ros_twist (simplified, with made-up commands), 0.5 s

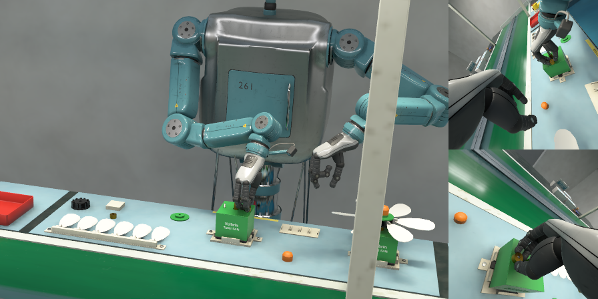R 371 27 99, -1 0 -100, 93 -36 -1, 9, tips 10 35 123, 24 60 125, 6 58 124. L 406 231 204, 1 0 -100, -47 88 0, 16, tips 15 -25 124, 16 -68 125, 7 -44 74. Base. Camera 2046 339 810, -93 -21 -31, -24 97 5

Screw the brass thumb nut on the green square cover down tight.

right_twist: {linear: {x: 0.000, y: 0.000, z: 0.000}, angular: {x: 0.01, y: 0.00, z: -0.08}}
right_gripper: {position: 0.000}
right_thumb: {thumb_x: 0.005, thumb_y: -0.008, thumb_z: 0.002}
right_index: {index_x: -0.001, index_y: 0.002, index_z: 0.000}
right_middle: {middle_x: 0.001, middle_y: 0.003, middle_z: 0.001}
left_twist: {linear: {x: 0.000, y: 0.000, z: 0.000}, angular: {x: 0.00, y: 0.00, z: 0.00}}
left_gripper: {position: 0.015}
left_thumb: {thumb_x: 0.000, thumb_y: 0.000, thumb_z: 0.000}
left_index: {index_x: 0.000, index_y: 0.000, index_z: 0.000}
left_middle: {middle_x: 0.000, middle_y: 0.000, middle_z: 0.000}
cmd_vel: {linear: {x: 0.000, y: 0.000}, angular: {z: 0.000}}
